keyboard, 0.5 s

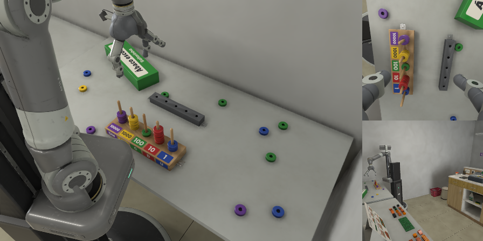R -171 595 826, 0 100 0, 57 0 82, 104, tips 0 -65 176, 30 122 160, 0 63 178, -30 122 159. Base. Camera 880, -1 73 68, 100 2 0

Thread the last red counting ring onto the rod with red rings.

esc
